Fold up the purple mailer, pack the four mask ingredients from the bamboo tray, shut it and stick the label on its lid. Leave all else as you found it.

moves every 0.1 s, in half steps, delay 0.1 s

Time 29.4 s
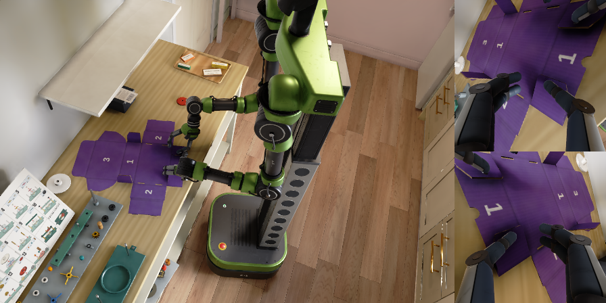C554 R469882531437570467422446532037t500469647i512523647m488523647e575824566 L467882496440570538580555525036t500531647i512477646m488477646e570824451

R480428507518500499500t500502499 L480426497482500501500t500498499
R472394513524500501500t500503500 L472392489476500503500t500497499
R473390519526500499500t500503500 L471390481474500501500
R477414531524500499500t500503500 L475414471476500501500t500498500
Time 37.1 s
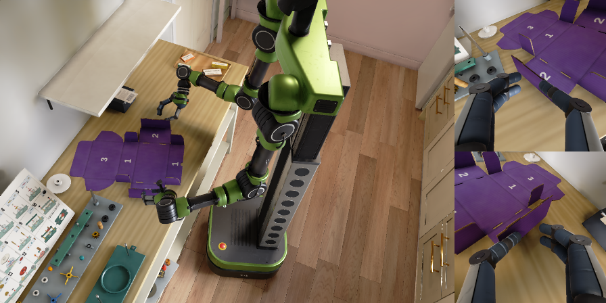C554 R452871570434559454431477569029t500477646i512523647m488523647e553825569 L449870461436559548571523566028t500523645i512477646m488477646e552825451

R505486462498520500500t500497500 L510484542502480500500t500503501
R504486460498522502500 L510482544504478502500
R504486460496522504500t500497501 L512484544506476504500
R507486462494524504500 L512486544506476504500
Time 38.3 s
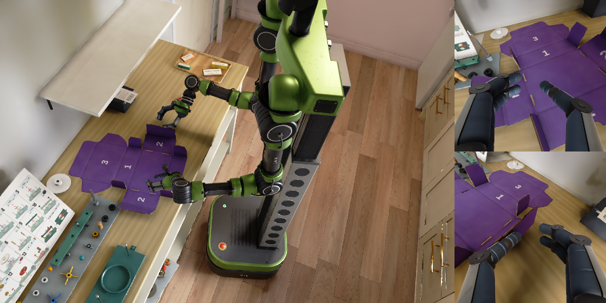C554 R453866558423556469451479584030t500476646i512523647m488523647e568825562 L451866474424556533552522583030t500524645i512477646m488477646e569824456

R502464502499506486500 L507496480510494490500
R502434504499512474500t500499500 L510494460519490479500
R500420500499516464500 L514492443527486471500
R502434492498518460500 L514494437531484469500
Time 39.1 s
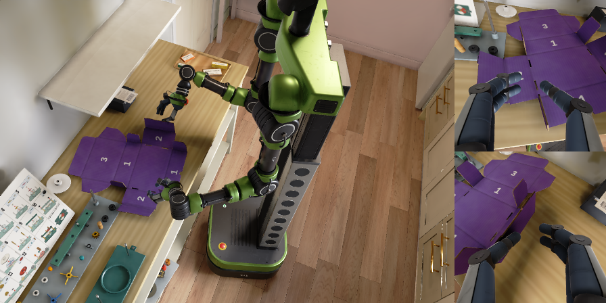C554 R453853555440577478459494591030t500476646i512523647m488523647e562825564 L454865461434564540543489590030t500524645i512477646m488477646e564825456

R502498396502522460500 L505504430535484473500
R500504398502524460500 L501506430537484473500
R497518410502524460500 L497510428539486475500
R493534422505524462500 L493514428539486477500
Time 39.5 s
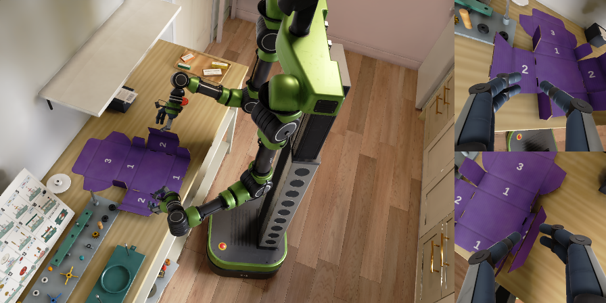C554 R453854537460590487472501596030t500476646i512523647m488523647e554825564 L455866448441565549530461587030t500524645i512477646m488477646e555825452

R489556426505524462500 L489516428539486479500
R487576426505526464500 L489518428539486479500
R487590430505528464500 L489518426541486480500
R488598438507528466500 L485522432541488484500
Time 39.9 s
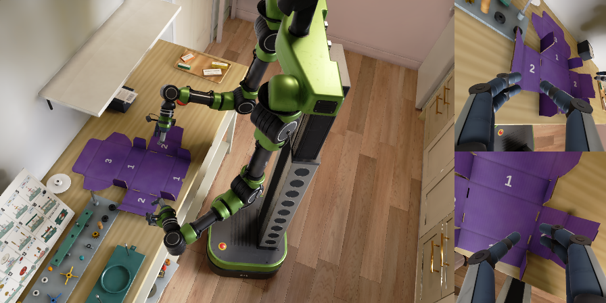C554 R451863527476597493484503599030t500475646i512523647m488523647e547824562 L454869438445560557519442579030t500524645i512477646m488477646e548824446

R490608450507528466500 L471536475530492489500
R493610462507528468500 L451550524
R497582476505520478500 L438562564
L437562578
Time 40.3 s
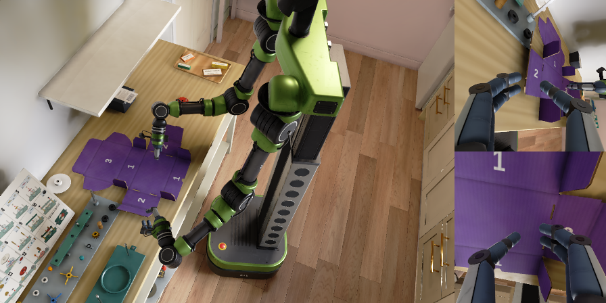C554 R450882518497600500502500600030t500475646i512523647m488523647e536821557 L446876436446554565512429569030t500524645i512477646m488477646e536821436

R502514500 L456546562
L477524535
R504500502498500500500
hold
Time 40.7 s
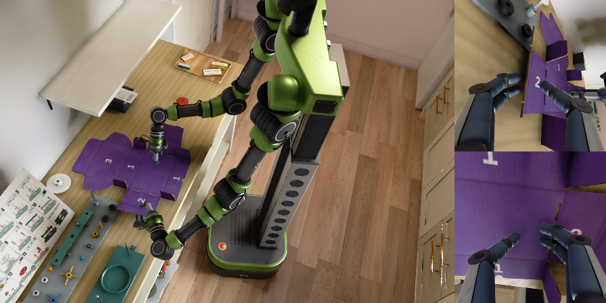C554 R450884518498600501503499600030t500475646i512523647m488523647e535821557 L441882444446554564512429569030t500524645i512477646m488477646e531820436

hold
hold
hold
hold
R500498504 L502496502
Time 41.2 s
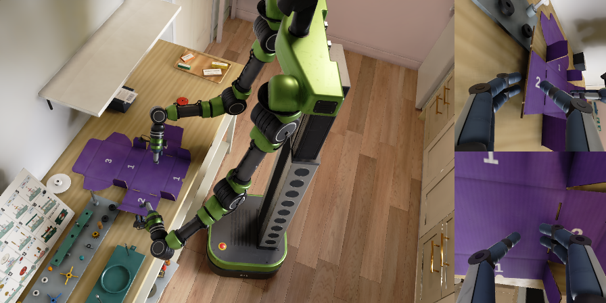C554 R450885518498600500503500600030t500475646i512523647m488523647e535821557 L441882443446554564511429570030t500524645i512477646m488477646e531819436

hold
hold
L500498502
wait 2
L502498502
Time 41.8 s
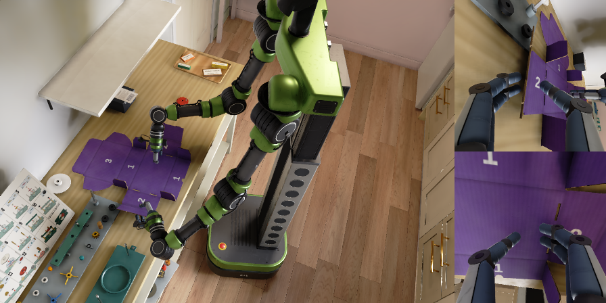C554 R450884518498600500503500600030t500475646i512523647m488523647e535821557 L440882444446554564511429570030t500524645i512477646m488477646e531819436

R504476502 L502500500502502500500t500496500i500505500m500505500
R506438504 L500502498504504500500
R508410508496500500500 L498502494506508500500t500496500
R511400514490500500500 L496504494506510500500t500496500i500505500m500505500
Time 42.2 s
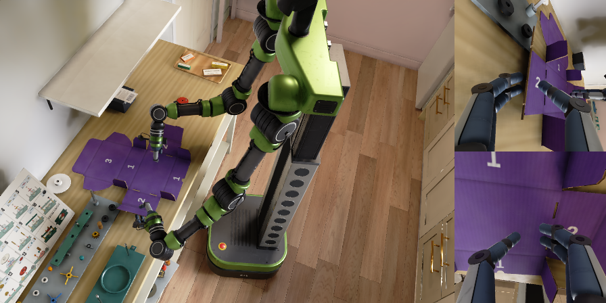C554 R450877518498600500503500600030t500475646i512523647m488523647e536821557 L440883443447553566513428568022t500521645i512482646m488482646e528818434

R515412525484500503500 L496502494504510500500t500496500i500505500m500505500
R517430537476500505500 Lt500496500i500505500m500505500
R522448555472500509500 Lt500496500i500505500m500505500
R529464577468502513500 Lt500496500i500505500m500505500
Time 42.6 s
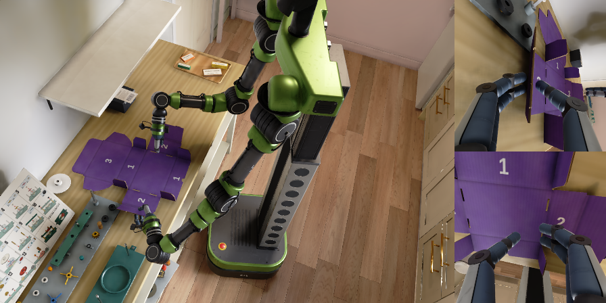C554 R452865523495599488503512599030t500475646i512523647m488523647e540823561 L439883442450552569515426566012t500516645i512487647m488487647e523815430

R536476595467504517500 Lt500496500i500505500m500505500
R540484609467506521500 L502496502500500500500t500496500i500505500m500505500
R540490613469508525500 Lt500496500i500505500m500505500
R538494613471512527500 Lt500496500i500505500m500505500
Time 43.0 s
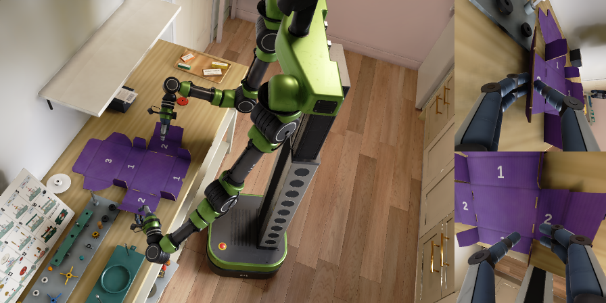C554 R458861539484594471503530595030t500475646i512523647m488523647e553825565 L440883443450552569515426566002t500512645i512492647m488492647e522815430

R534500609473514529500 L508500508500498500500t500496500m500502500
R530508605475514531500 L519500519500492500500t500495498i500504498m500505498
R526516599477516533500 L531500531500486500500t500483491i500513493m500514493
R522524595479516533500 L537498539500484500500t500474483i500521487m500523487
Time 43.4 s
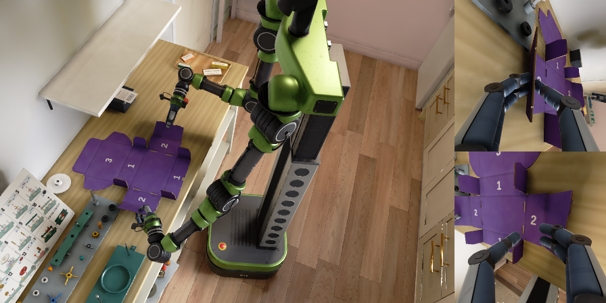C554 R461862554468586460504543590030t500475646i512523647m488523647e561825564 L441883444449552568514426566000t500510646i512494647m488493647e524816431

R519528591481518535500 L540496543500482500500t500472481i500523486m500525485
R515532587485518535500 L538496545500482500500i500524486
R513532582487520535500 L536498543500482500500t500473483m500524486
R511532580489522534500 L536498543502482502500
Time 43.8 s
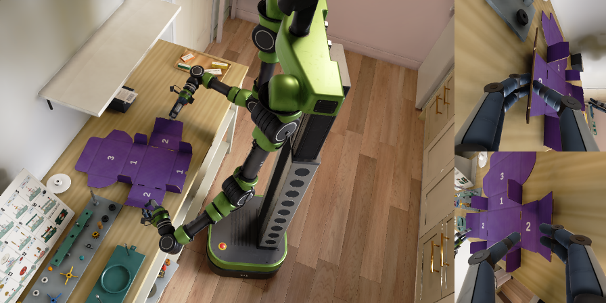C554 R464866568449573455503554584030t500475646i512523647m488523647e565825562 L446883450442552563507427568000t500508644i512495646m488494646e539822441

R510526564491520528500 L529498535502486502500
R508516542 L521498523
hold
hold
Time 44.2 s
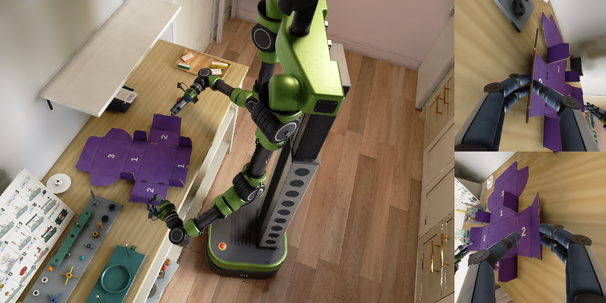C554 R465870578434562458503558581030t500475646i512523647m488523647e565825561 L451883456438552559502426568000t500508644i512495646m488494646e550825449

R502500500
hold
hold
hold
R504498498
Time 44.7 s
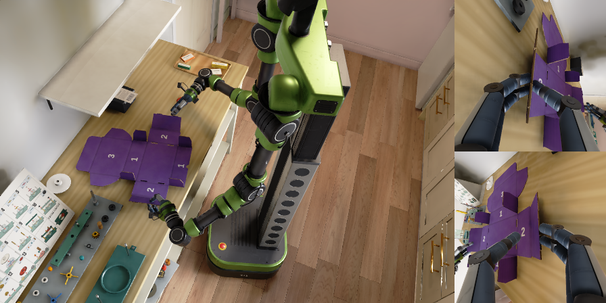C554 R465870578434563458503558581030t500475646i512523647m488523647e565825561 L451883456438552559502426567000t500508644i512495646m488494646e550825449

L504500498
hold
hold
hold
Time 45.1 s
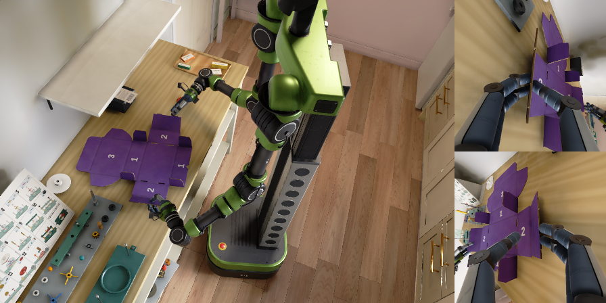C554 R465870578434563458503558581030t500475646i512523647m488523647e566825561 L451883455438552559502426567000t500508644i512495646m488494646e550825449

hold
R512510504488502502500
R522522507476506503500
R528530511466508503500
R524532509464510503500
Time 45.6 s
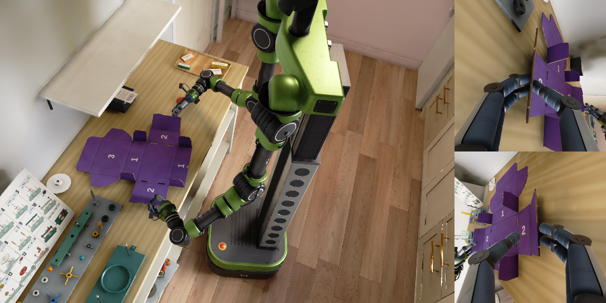C554 R467872579433557453504566575030t500475646i512523647m488523647e565825561 L451883455438552559502426567000t500508644i512495646m488494646e550825449

R514530503472508503500
R500532492482504501500 Lt500474484
R475536475490502500500
R457540464
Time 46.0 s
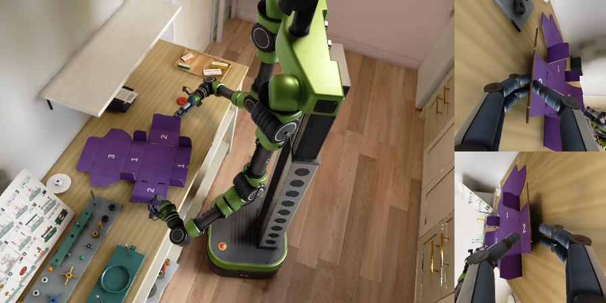C554 R468877578430550449506575566030t500475646i512523647m488523647e563825563 L451883455438552559502426567000t500508644i512495646m488494646e550825449

R459532468
hold
hold
L502498500
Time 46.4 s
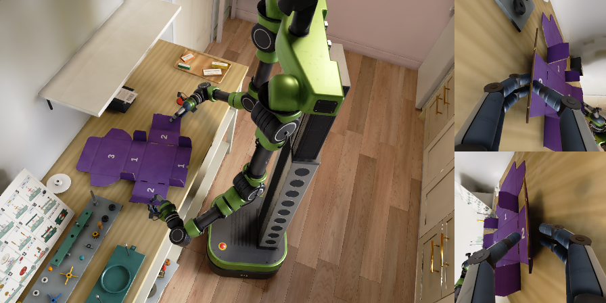C554 R462882574430550448506576565030t500475646i512523647m488523647e560825566 L451883455438552559502426567000t500508644i512495646m488494646e550825449

hold
hold
Rt500505500i500495500m500495500
hold
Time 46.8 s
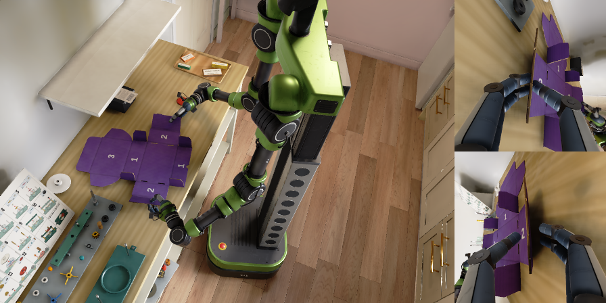C554 R462882574430550448506576565030t500475646i512523647m488523647e560825566 L451883455438552559502426567000t500508644i512495646m488494646e550825449

Rt500505500i500495500m500495500
Rt500505500i500495500m500495500
Rt500505500i500495500m500495500
Rt500505500i500495500m500495500
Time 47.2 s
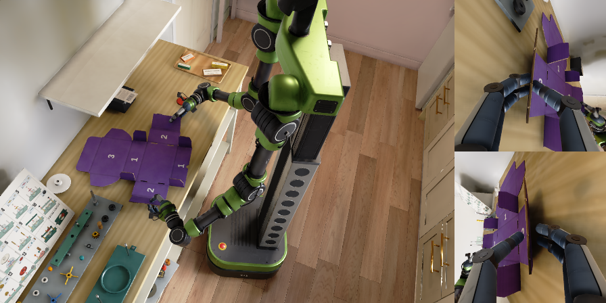C554 R462882574430550448506576565018t500482646i512517647m488517647e560825566 L451883455438552559502426567000t500508644i512495646m488494646e550825449

Rt500505500i500495500m500495500
Rt500505500i500495500m500495500
Rt500505500i500495500m500495500
Rt500505500i500494500m500494500
